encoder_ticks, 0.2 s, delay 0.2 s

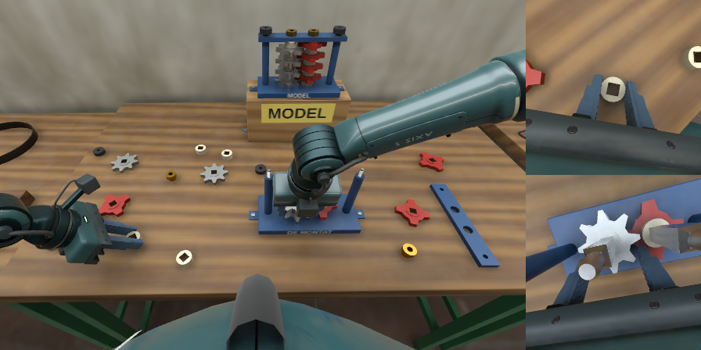R joints 106 25 -121 116 -104 63 95, 420 -81 56, 26 0 -97, -1 -100 0, 61. L joints 105 81 -136 123 -95 29 -16, 386 265 16, 34 -46 -82, -80 -60 0, 29. Torso joints 371. Base. Camera 110 -2 480, 70 -1 -72, -2 -100 0
3254,2333,672,3370,868,2760,3125,61,3240,2971,504,3445,962,2374,1864,29,371,0,0,2048

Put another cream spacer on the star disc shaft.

3289,2391,685,3419,900,2786,3107,61,3139,2961,674,3512,849,2449,2050,0,373,0,0,2048
